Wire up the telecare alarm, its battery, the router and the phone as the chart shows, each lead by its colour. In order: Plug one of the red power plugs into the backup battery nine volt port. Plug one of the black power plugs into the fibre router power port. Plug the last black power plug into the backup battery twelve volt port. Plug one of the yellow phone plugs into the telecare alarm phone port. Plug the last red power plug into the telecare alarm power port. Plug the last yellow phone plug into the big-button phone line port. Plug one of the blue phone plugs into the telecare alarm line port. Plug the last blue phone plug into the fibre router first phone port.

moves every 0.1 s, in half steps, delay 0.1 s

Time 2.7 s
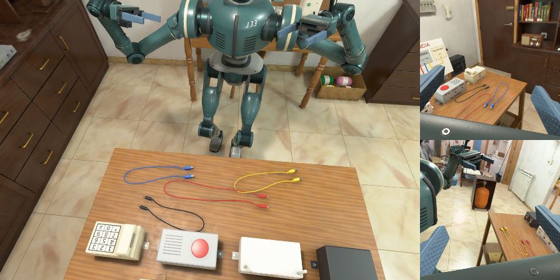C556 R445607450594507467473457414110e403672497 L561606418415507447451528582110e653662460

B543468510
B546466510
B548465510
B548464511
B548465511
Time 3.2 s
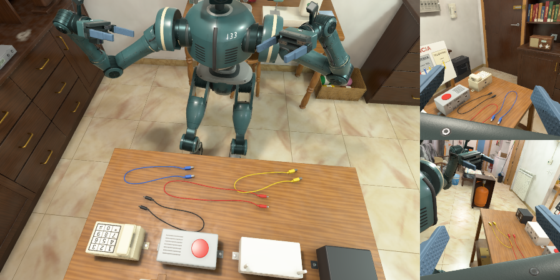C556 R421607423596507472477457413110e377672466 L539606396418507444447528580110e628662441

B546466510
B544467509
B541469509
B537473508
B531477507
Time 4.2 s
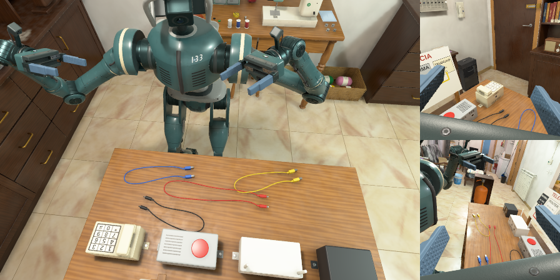C556 R395607389597507476482457412110e348672430 L514606368421507440444528578110e601662418

hold
hold
hold
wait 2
L500500500502500501500
L500502496504500502500
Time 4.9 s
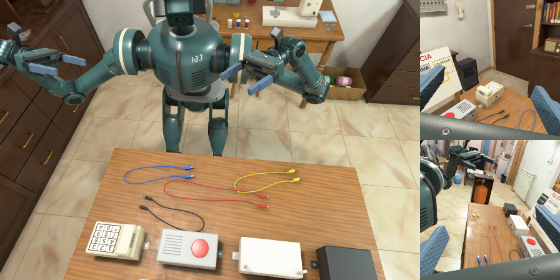C556 R396607390597507476482457412110e349672431 L514606369421507440443528578110e601662418

L501504492507500503500e498502495
L500506489513500506500e498504490
L499508487516500507500e497504488
L498512484520500509500e495504487
L498514480524500510500e495506487
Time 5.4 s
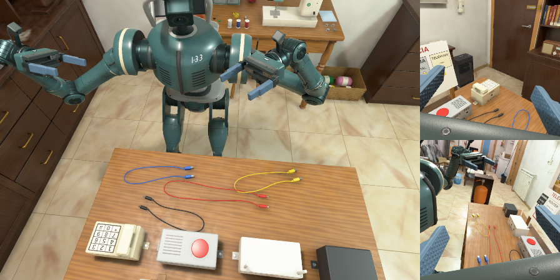C556 R396607390597507476482457412110e349673430 L514608366420509441443518580110e600663416

L497518477527500512500e494504484
L494520473531500514500e493504482
L493524471534500513500e492504479
L489528469538500512500e490502474
L487532470543500512500e489502471
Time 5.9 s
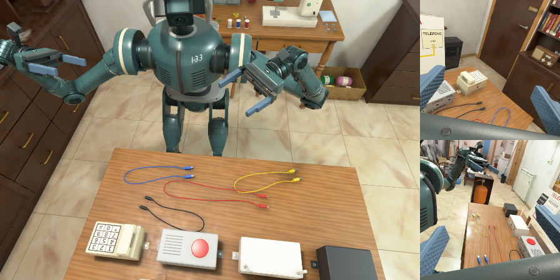C556 R396607390597507476482457412110e349673430 L513614359418517445443486581110e598664410

L483534469545498511500e490500472
L479540467546496509500e486498468
L478544466549496508500e486498468
L474550469551496507500e486494468
L472554470553492504500e485492465
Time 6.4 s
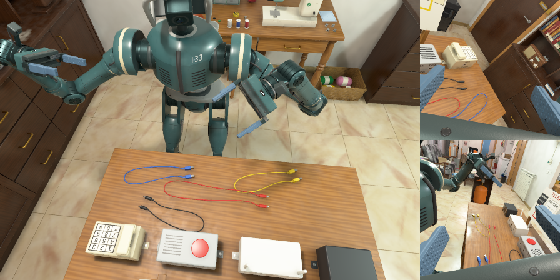C556 R395607390597507476482457412110e349672431 L508624351417530453444451567110e595664403

L469556471552490501500e483490464
L470560474554490497500e483486464
L472566475555488494500e485484465
L473568477554484491500e483480464
L474570480551480487500e484476467
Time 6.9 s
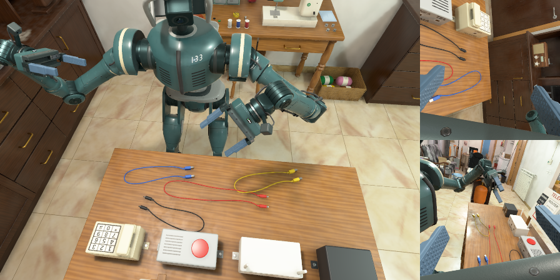C556 R396607390597507476482457412110e349673431 L499642342422554469438425523110e589659391

L479572482549478482500e482474466
L486574483546474479500e478470464
L491574485545472476500e481470468
L502572486540468474500e483468473
L510570487537466470500e484466476
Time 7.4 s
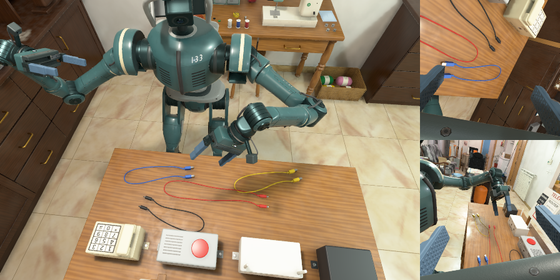C556 R396607390597507476482457412110e348673430 L494660338438576482427435479110e584653384

L519568486533464469500e481460474
L527562483527462468500e482460477
L535556485523460467500e483462479
L544550484520460465500e482462481
L551544483515460465500e483462484
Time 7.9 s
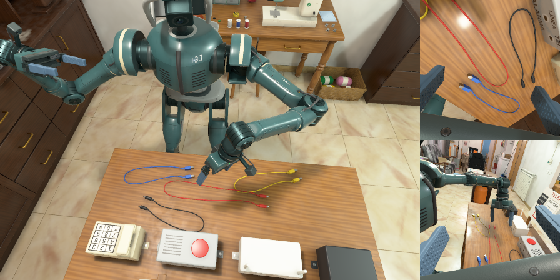C556 R396607390597507476482457412110e348673430 L500678334469595490428470438110e580643377

L556536483510458467500e487462490
L557530484505460467500e490462493
L559522484503462469500e488464493
L561514485502462470500e491466496
L559508484499466473500e489468495
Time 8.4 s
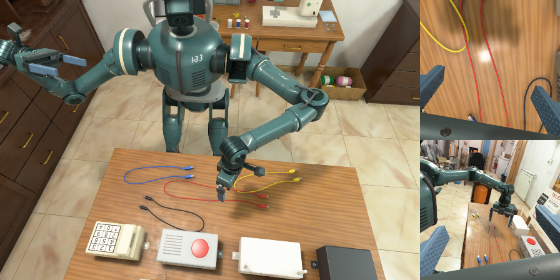C556 R395608390597507476482457412110e349673431 L515688329503600494452496412110e576633374

L557506485498468475500e489476495
L553502488497472477500e492474499
L550498491496476479500e494476499
L543496492495478482500e494480499
L535496494496482485500e496484500
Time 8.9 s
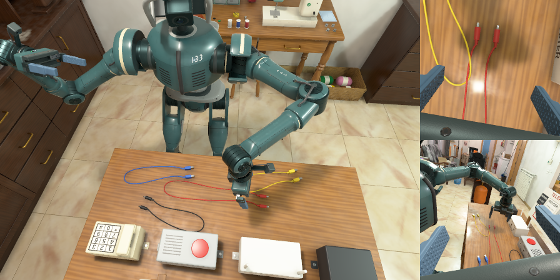C556 R395607390597507476482457412110e349672431 L532689325529596496482502402110e574624374

L528496495497486488500e497488501
L521496496497490492500e499490502
L512498497498494495500
L505498498
hold
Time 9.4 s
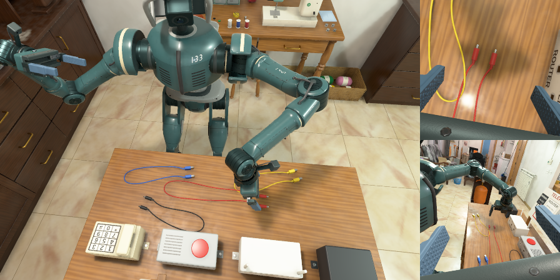C556 R396607390597507476482457412110e349672431 L538688324537593497492500400110e573622374

hold
R498508495501504503460 L499506502500500500460
R497518486501512507460 L499516502500500500460
R497534472505522513460 L500526500500500500460
R494548463510532517460 L500532500500500500460
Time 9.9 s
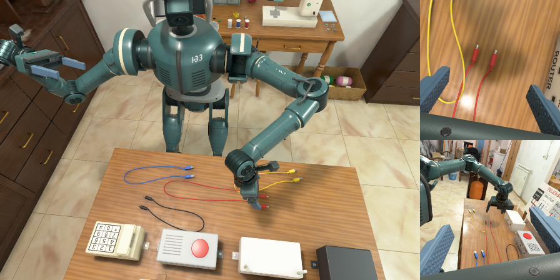C556 R395610387595511470478457413092e348673432 L538690324537593497492500400093e573623374

R491566450515542522460 L500528500500500500460
R488578442517550525460 L500518500500500500460
R487584440521552527460 L500510500500500500460
R484584441525554524463 L500502500500500500462
R484584443528554521500
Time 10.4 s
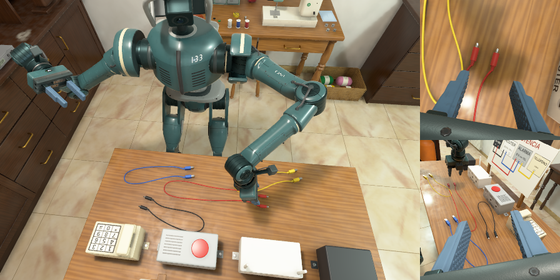C556 R392630373569537438450464421047e348675441 L538696324537593497492500400048e573626373

R483584444530554517500
R482584446531554514500
R485580450533552510500
R488562462526542505500
R492542474517528501500
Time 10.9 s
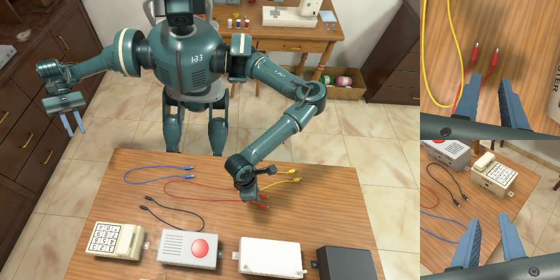C556 R387654358527566429419475447024e341661449 L538696324537593497492500400024e573626373

R494534480513522499500
R493532482513522499500e487434499
R493532482513522499500e492446488
R488542477519528497500e501508457 L500502500
R488556468524536495500e517558420
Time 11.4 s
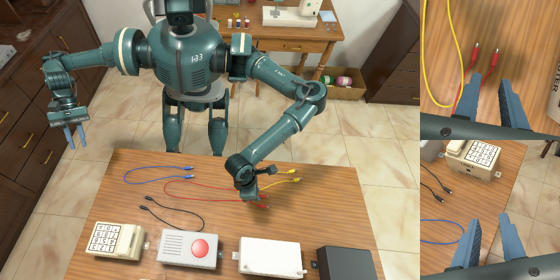C556 R386662353513574434410481461024e339649448 L538696324537593497492500400024e573625373

R491564461527542494500
R493566460527544492500
R494566463526544492500
R493560466522540490500
R494548473516532489500
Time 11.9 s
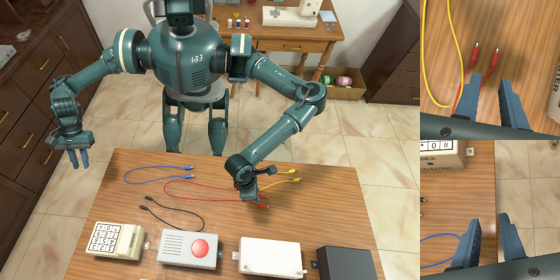C556 R383680343497588452400495496024e346664426 L538696324537593497492500400024e573626373

R496532483510522491500
R500518491506512496500
R500508496
R500502500500502500500
hold
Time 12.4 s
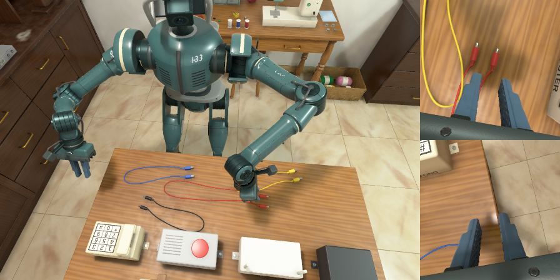C556 R383686339495591459401500511024e350668420 L538696324537593497492500400024e573626373

hold
R510498498 L494504504
R523498497 L486508511
R541500496 L478516521499502502500
R551500494 L469522526
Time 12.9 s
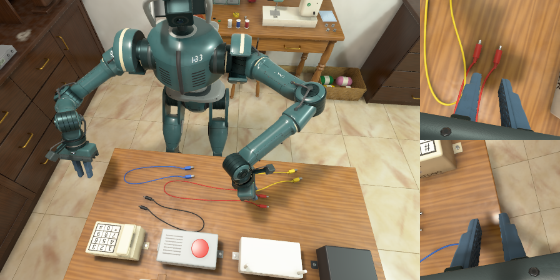C556 R386686339495591459401500511024e351668418 L536697326537593497492500400024e572626373

R545500496 L466524529502502501500
R529500498 L466524529502502501500
R513500499 L473518521499502502500
R504500500 L484510512
L493504506
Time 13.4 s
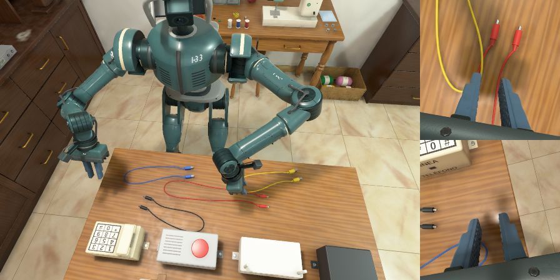C556 R395686338495591459401500511024e355670412 L527703333536593496490500400024e570628371

hold
hold
L500500500 B500501500
B500505500
B501513500
B502521501
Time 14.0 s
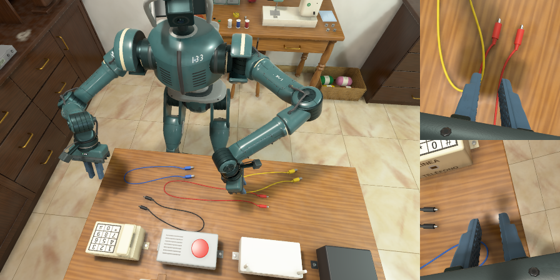C556 R396686338495591459401500511024e356670412 L528703333536593496490500401024e571629371

B503526501
B503526501
B502522501
B501515501
hold
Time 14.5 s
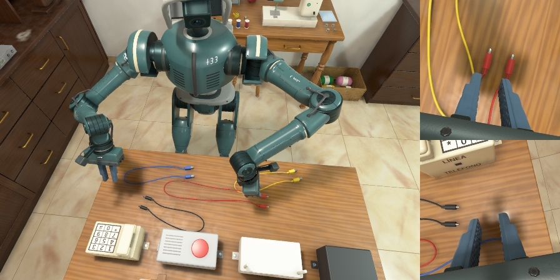C556 R410686335495591459401499511024e370670408 L542703330536593496490500400024e585629368

hold
hold
L501508492 B500501500
L505516485500502500500
L509528475501502498500
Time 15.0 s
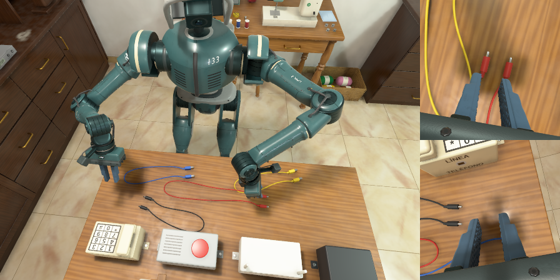C556 R410686335495591459401500511024e371670408 L543705329536593496490500401024e584629367

L510536467501502498500
L510542467501504498500
L512540473
L512534483498502499500
L510524493
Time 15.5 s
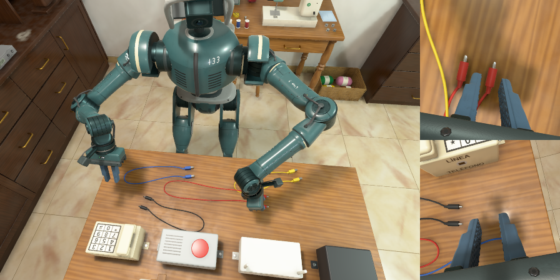C556 R410686335495591459401500511024e371670408 L546715321537593496488501401024e581635365

L505512498
hold
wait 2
L500502500
L500504500
L500508500
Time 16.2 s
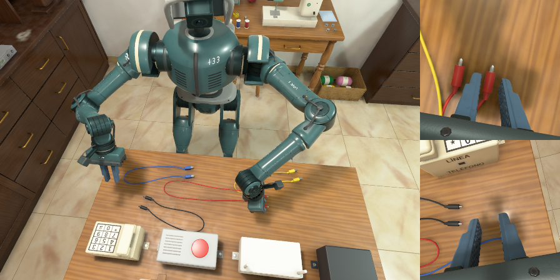C556 R410686335495591459401500511024e371670408 L547717321537593495487500401024e581636365

L500510500
L500510500
L500508500
L501508498
L501510498
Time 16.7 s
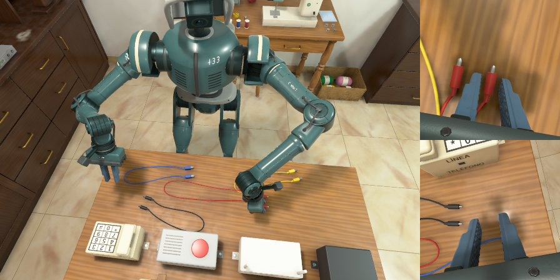C556 R410686335495591459401500511024e371670408 L547719321537593495487500401023e581637365

L500500500
hold
hold
hold
hold
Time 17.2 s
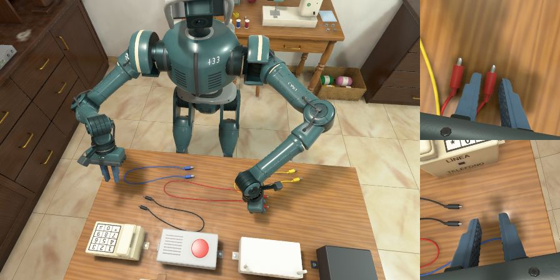C556 R410686335495591459401500511024e371670408 L547719321537593495487500401024e581637365

hold
hold
L498500499500500500477
hold
hold
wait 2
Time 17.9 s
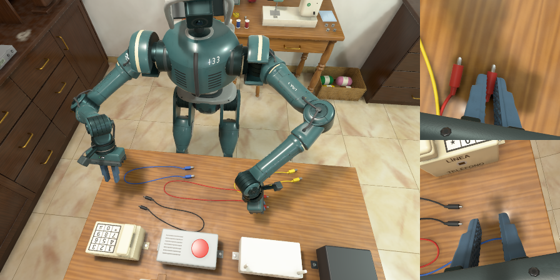C556 R410686335495591459401500511024e371670408 L546719321537593495487500401011e581637365

hold
L500488500
L503474499500502500500
L513458495500510500500
L530448491500522500500
L552452481500540500500
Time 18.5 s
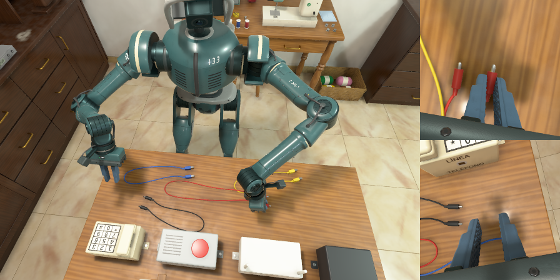C556 R410686335495591459401500511024e371670408 L550710320537593492479500402011e585633368

L568464473501554498500
L579474469501560498500
L582478468498564499500
L582482468498566499500e559494561
L579488469498566499500e552500560
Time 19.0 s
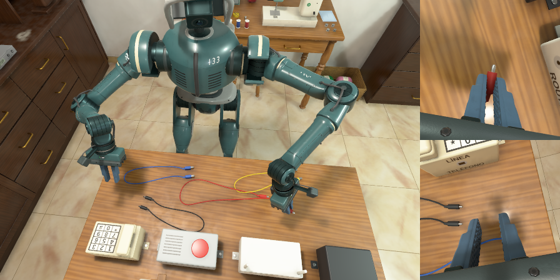C556 R410686335495591459401500511024e371670408 L568703312529592475434500425011e599630378

L579494469498568499500e547510558
L580500467498568499500e539514552
L574504465498566499500e525510537
L567506462498564499500
L551508459498556499500
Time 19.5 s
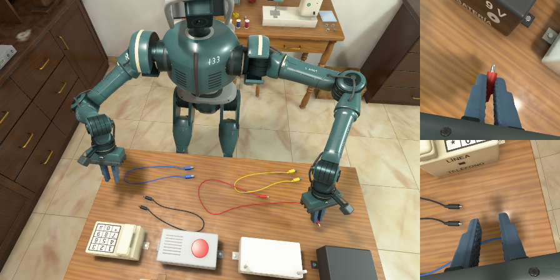C556 R410686335495591459401500511024e371670408 L591703302506592461401500484011e610633392

L535512459498546499500
L519512467496534498500
L509508480498522499500
L504504491
hold
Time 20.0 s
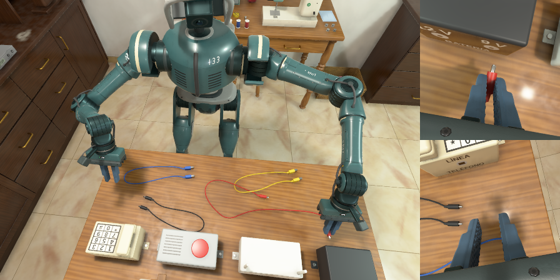C556 R410686335495591459401500511024e371670408 L597705295496591460401500511011e608635389

hold
hold
L502508495
L504518486502500501500
L505522478503502499500
L503522473503502499500
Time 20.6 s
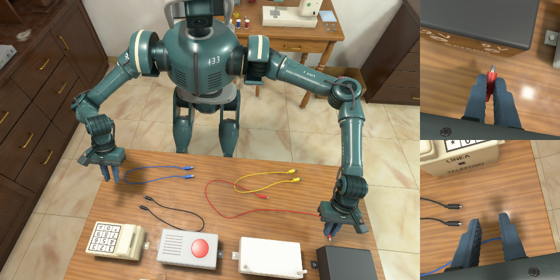C556 R410686335495591459401500511024e371670408 L597708293495592461401500511011e605637385

L500512474
L500504480
L499500488
hold
hold
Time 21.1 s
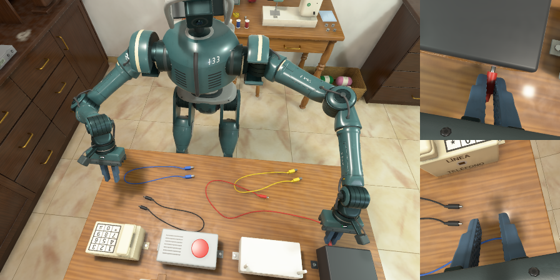C556 R410686335495591459401500511024e371670408 L598711288495592462401500512010e602639381

L499498488
L498498484
L497498477
L496498474
L497498477
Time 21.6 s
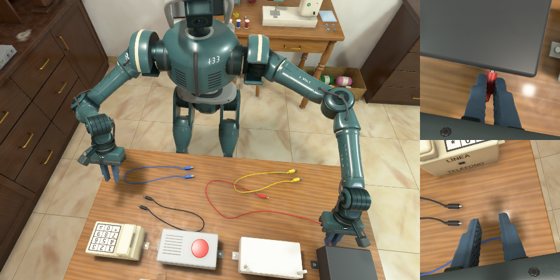C556 R410686335495591459401500511024e371670408 L597711287496593464401500512011e599639379

hold
L499498488
L499498493
L499498497
L498498499
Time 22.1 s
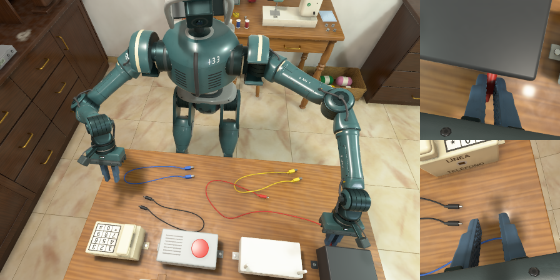C556 R410686335495591459401500511024e371670408 L597711287496593463401500511010e600639379

L498498499
hold
L498498499500500500500
hold
L498498499500500500514
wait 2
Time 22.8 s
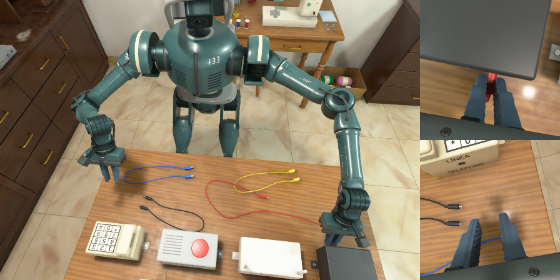C556 R410686335495591459401500511024e371670408 L597710286496592462401500511019e600639380

hold
L502500501
R493500501 L501492507
R482500501 L500480515
R468500503 L495464526500504500500
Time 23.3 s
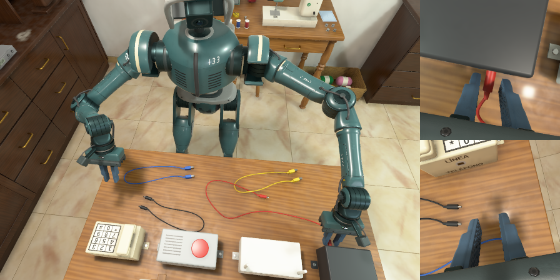C556 R408686335495591459401499511024e370670410 L597708288496592462401500511024e602638382

R456500505 L485454535500508500500
R449500506 L461460535500514500500
R450500504 L439476530500520500500e515484522
R462500503 L424488524500526500500e505486509
R478500501 L419494521499528502500e501492503
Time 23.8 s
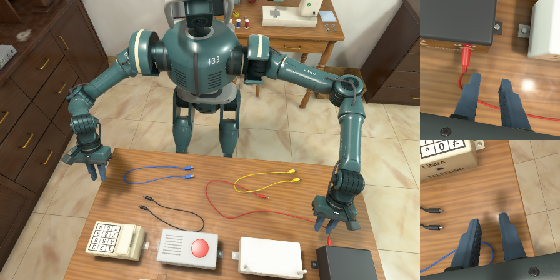C556 R397686336495591459401500511024e365667416 L587700296491592462403501524024e607634388

R491500500 L414498521499528502500e497494497
R496500500 L412498521500528500500
L408498521500530500500
L405498524499532502500
L402498525499532502500
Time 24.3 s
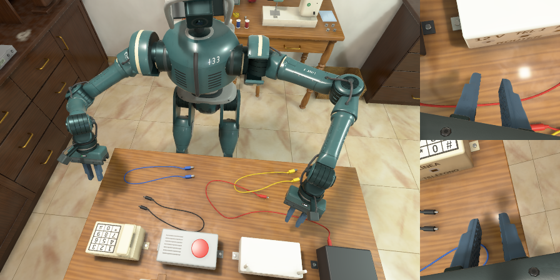C556 R395686336495591459401500511024e364667418 L560699303479592466415500552024e606632386

L399498526499532502500
L395498526499534502500
L394496528499536502500e471492467
L395496526500536500500e467492466
L395498526500534500500e461492463
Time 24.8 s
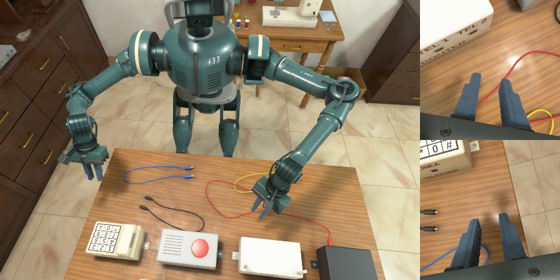C556 R395686336495591459401500511024e364666418 L534698309470591473434500575024e600631380

L395502526499534502500
L396502522499534502500
L395508522499536502500
L394510519499536502500
L395510520499534502500
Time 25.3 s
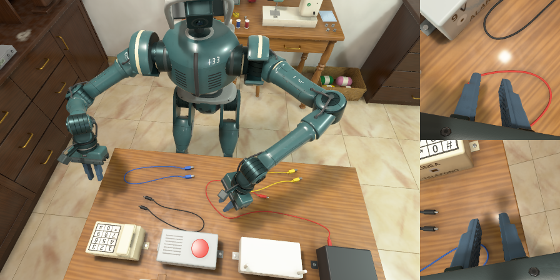C556 R395686336495591459401500511024e364667418 L502699317461591485465500594024e583632367

L398510519499534502500e427508462
L401510518499534502500
R500500500 L403510517499532502500
L408510516501530503500
L412508516501530503500
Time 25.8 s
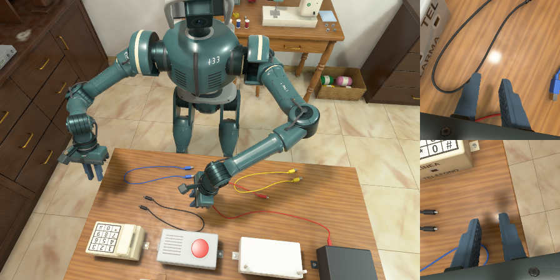C556 R395686336495591459401500511024e364667418 L475702322457590498496500600024e563636358

L417508516499528502500
L417508516499526502500
L422508514500526500500
L426506514500526500500
L429506513499524502500
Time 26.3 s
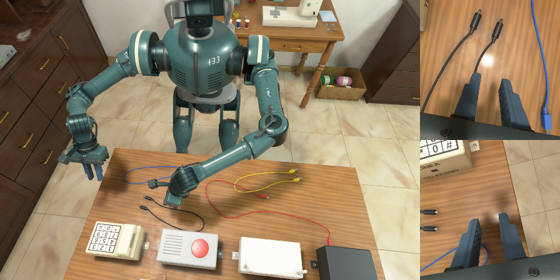C556 R395686336495591459401500511024e364667418 L455704326457590509520499598024e545641356

L436506511499520502500
L452506510499516502500
L469504506499510502500
L484500502500504500500
L496500500
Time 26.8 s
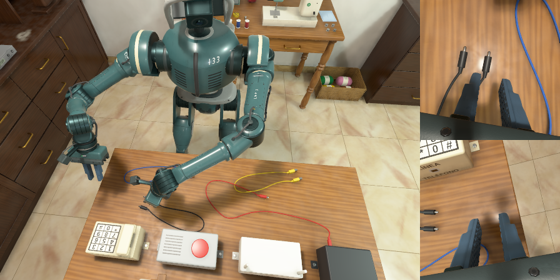C556 R395686336495591459401500511024e364667418 L441706329458590516534500594024e528645358

hold
hold
hold
L496508500
L489518500
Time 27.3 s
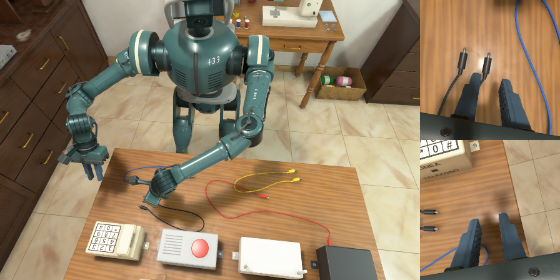C556 R395686336495591459401500511024e364667418 L441706329458590515534500594024e528645358

L482532501498498499500
L478540501497496501500
L480542502
L486538503
L490530502
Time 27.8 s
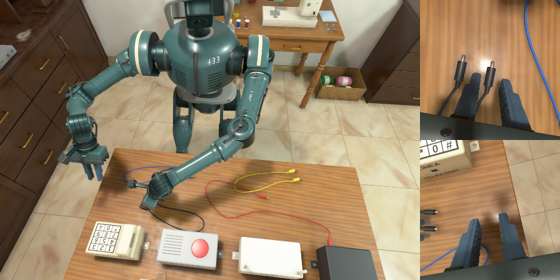C556 R395686336495591459401500511024e364667418 L436716329458590514533501595024e521651360

L493522501
hold
hold
L499502502500498500476
hold
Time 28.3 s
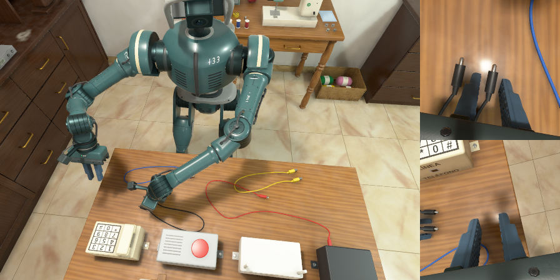C556 R395686336495591459401500511024e364667418 L435719329458590514532501595024e520653361

L498502499500500500500
L499502497
hold
hold
L500492500
L503478499
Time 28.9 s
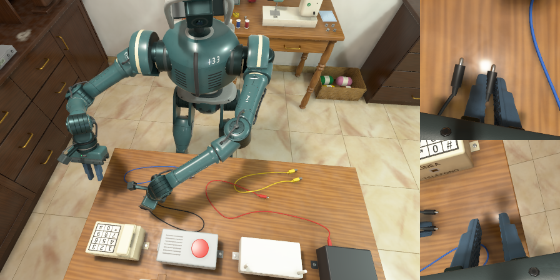C556 R395686336495591459401500511024e364667418 L435718329458590514532500595011e520652361

L514460497500496500500
L531450494500488500500
L550456489500482500500
L567470488500476500500e580458482
L578478486501472498500e585462489
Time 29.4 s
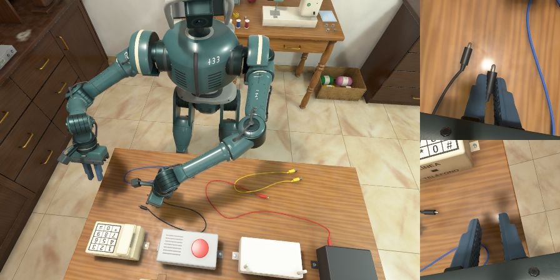C556 R395686336495591459401500511024e364667418 L443708327457590509522501598011e530646357

Re501504498 L583480484501470498500e587468495
L588484484500468500500e589472502
L590484483503466499500e588472508
L596478481503466499500e583464514
Re501504498 L599482482501466498500e583468519
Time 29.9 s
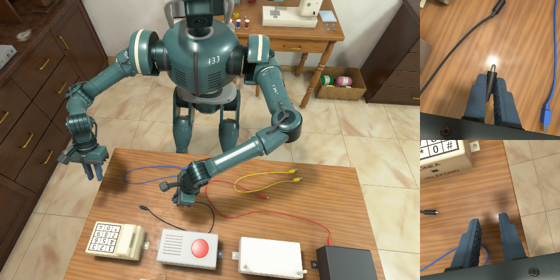C556 R395686336495591459401500511024e364667418 L470703322457590494488500599011e559634357

L600482480501464498500
L600480480500464500500
L602488481501464498500
L600490480501464498500
L602498481501464498500
